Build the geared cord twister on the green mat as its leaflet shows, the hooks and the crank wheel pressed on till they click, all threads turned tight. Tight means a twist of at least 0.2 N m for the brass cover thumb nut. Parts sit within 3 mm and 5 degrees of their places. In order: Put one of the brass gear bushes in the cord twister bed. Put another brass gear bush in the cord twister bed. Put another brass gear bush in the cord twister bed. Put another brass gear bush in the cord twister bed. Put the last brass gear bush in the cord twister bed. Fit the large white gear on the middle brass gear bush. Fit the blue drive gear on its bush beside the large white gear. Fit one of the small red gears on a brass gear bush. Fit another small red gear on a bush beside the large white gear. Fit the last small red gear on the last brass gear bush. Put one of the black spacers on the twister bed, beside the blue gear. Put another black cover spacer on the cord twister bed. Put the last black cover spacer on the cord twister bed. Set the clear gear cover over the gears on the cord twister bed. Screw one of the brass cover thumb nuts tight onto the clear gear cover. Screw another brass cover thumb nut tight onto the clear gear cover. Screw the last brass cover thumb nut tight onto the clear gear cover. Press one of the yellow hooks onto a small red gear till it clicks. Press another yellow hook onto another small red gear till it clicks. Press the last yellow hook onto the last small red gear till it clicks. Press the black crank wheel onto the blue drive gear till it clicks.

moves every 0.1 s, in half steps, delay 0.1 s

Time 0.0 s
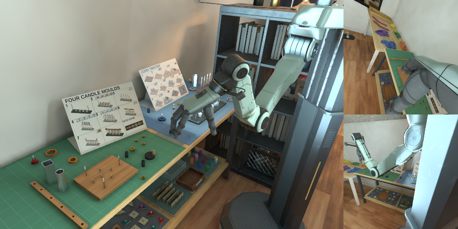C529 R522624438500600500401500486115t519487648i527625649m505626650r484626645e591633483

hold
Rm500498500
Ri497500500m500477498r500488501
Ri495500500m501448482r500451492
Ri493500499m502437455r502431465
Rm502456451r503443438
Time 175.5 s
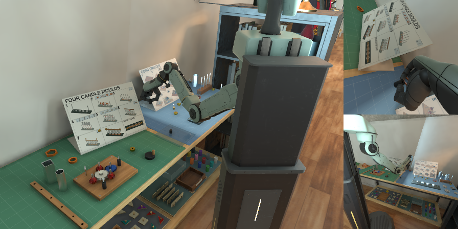C529 R470676608499598519400499501003t523540628i524571630m508554576r486552568e540654536

R497504391496476499500
R486502392496474499500
R475502393496474499500
R468504395496476499500
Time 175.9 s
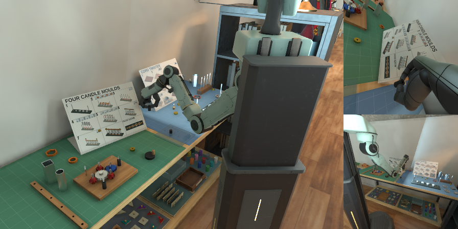C529 R469676584496598519402499483003t523540628i524571630m508554576r486552568e542664525

R463502398498476499500
R459502398498476499500
R454502401498476499500
R451504402498474499500
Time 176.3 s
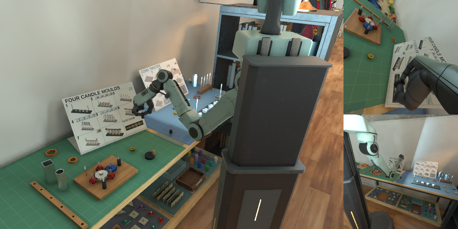C529 R460677561493598518406500465003t523540628i524571630m508554576r486552568e539668516

R449502404498476499500
R447502405498476499500
R444502406498476499500
R443502408500476500500
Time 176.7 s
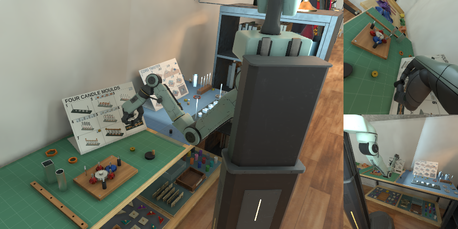C529 R448677540491598516415501448003t523540628i524571630m508554576r486552568e533669508

R443502408499476502500
R445500409498476501500
R445500409498476501500
R443502408499476502500
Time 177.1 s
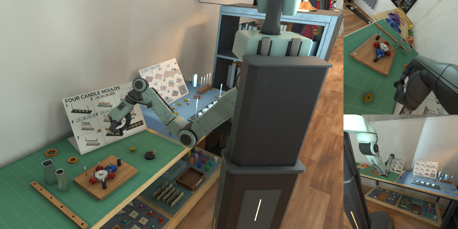C529 R436678519488598514426501433003t523540628i524571630m508554576r486552568e525667502

R443502408499476502500
R445502409498476499500
R443500408498476501500
R444500406499476502500
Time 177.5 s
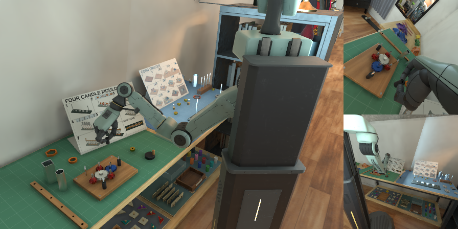C529 R423678498487598511439501420003t523540628i524571630m508554576r486552568e517663495

R445502409499476502500
R445502411499478502500
R448508414499478502500
R455514426499480502500
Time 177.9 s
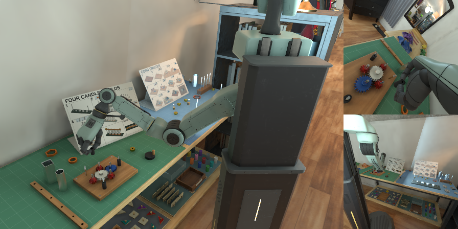C529 R410679478485598509455501411003t523540628i524571630m508554576r486552568e507657487

R470524454499488502500
R485530479
R497520495498498501500
hold
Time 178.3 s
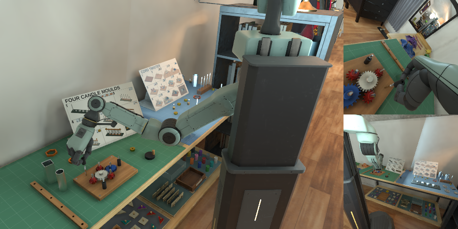C529 R404685468484598507462501407003t523540628i524571630m508554576r486552568e502652483

hold
R500500500
hold
R502504499497500503500
R502508499494500505500
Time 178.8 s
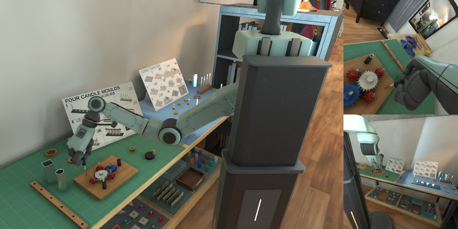C529 R404685469484598507463500407003t523540628i524571630m508554576r486552568e502652483

R502510501495500503500
R500508500
R500508500
R500506500
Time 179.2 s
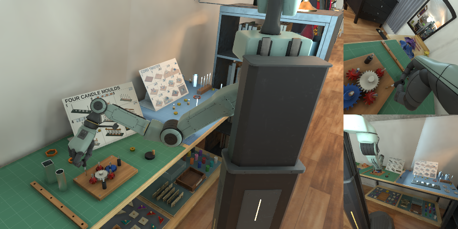C529 R405686468481598504463496407003t523540628i524571630m508554576r486552568e503654483

R502506501
R502508501
R500516500
R500522500
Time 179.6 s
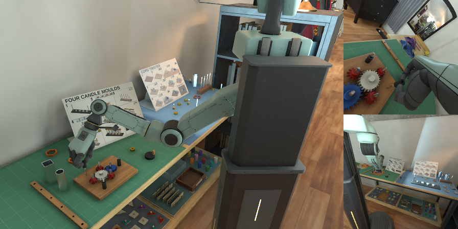C529 R405688468481598504463496407003t523540628i524571630m508554576r486552568e504655483

R500526500
R500526500
R502526501
R500526500
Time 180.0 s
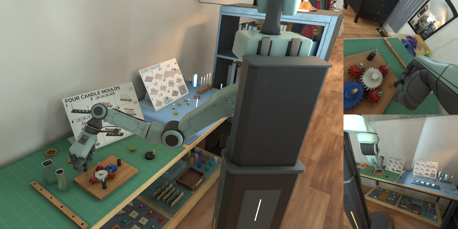C529 R405694468482598503463496407003t523539628i524570630m508554576r486552568e505656483

R500526500
R500524500
R500516500
R500508500
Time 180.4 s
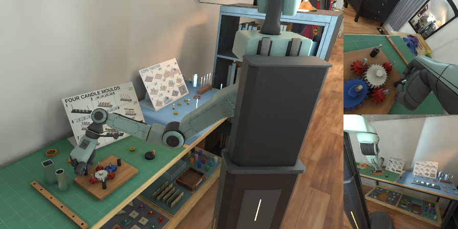C529 R405700468482598503463496407003t523539628i524570630m508554576r486552568e506657483

hold
hold
Rt500505498
Rt500503499i501497498
Rt501500500i500499500
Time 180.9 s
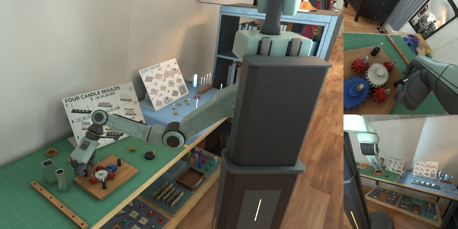C529 R405701468481598504463496407003t523539628i524570630m508554576r486552568e506657483

Rt500499500i500501500
hold
Rt500499500i500501500
Rt500499500i500502500
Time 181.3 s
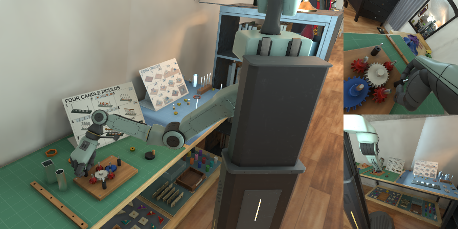C529 R405701468481598504463496407006t523538628i524572630m508554576r486552568e506657483

Rt500494500i499506500m500500501r500499501
Ri499507499m500499506r500498505
Rt499497500i499505500m500500507r501497508
Rt499501500m500499505r501498508
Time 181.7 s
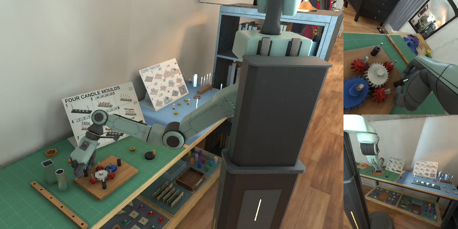C529 R405701468481598504463496407013t523533628i523577630m508554578r486551569e506657483

R502486501m500498507r500499506
R502464501m499499507r500500504
R513444512500506500500r500500502
R532432532501516498500m500501502
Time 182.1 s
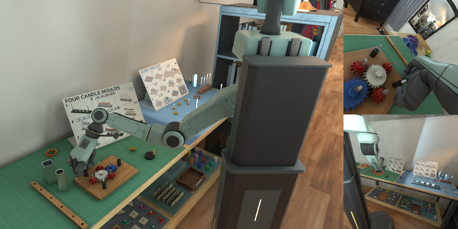C529 R405697468481598504463496407013t522533628i523579630m508552588r486549579e506656483

R551442553499524496500
R568464568497530495500
R574484574497532495500
R576496576497532495500
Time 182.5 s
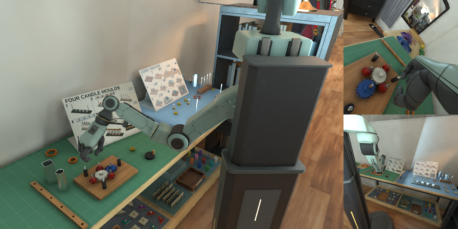C529 R415685479483598506447496415013t522534628i523580631m508552590r487549579e513663486

R575504578498532493500
R575508578500532494500
R576508576499532496500
R576510576497534495500
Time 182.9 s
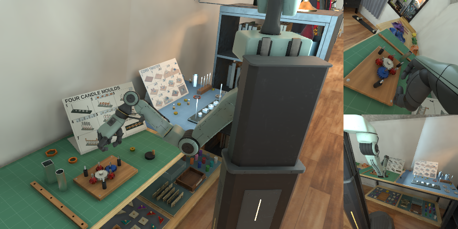C529 R432685496488599508428496431013t522534628i523580631m508552590r487549579e527672491

R577510579497534495500
R577510579497532495500
R577510579497532495500
R575508578497534495500
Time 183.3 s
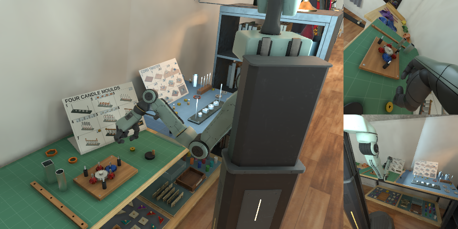C529 R449686513492599508413496451013t522534628i523580631m508552590r487549579e540678493

R575508578497534495500
R577510579497532495500
R577510579497532497500
R577510579497534497500
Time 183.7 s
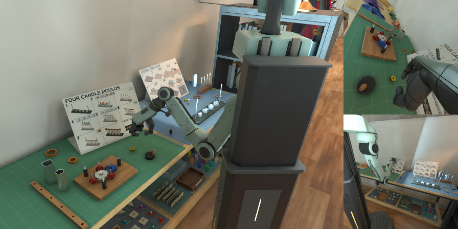C529 R466688530496600506403497474013t522534628i523580631m508552590r487549579e550681495

R577508579497534497500
R575508578497534497500
R574508580497532497500
R576510581497532497500
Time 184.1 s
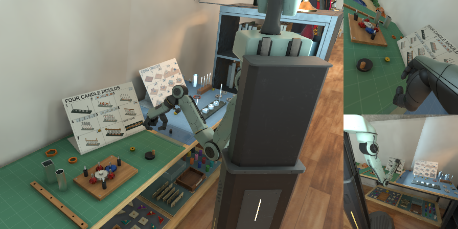C529 R483690548498600503400498500013t522534628i523580631m508552590r487549579e558682496

R576514576497532497500
R569518570498530499500
R551526553498524499500
R531534530501514498500
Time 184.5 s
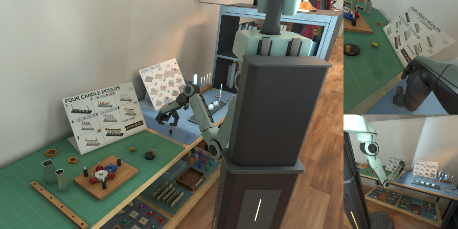C529 R499692564498600500403498524013t522534628i523580631m508552590r487549579e564683498

R513528514
R503514503
R500504500
hold
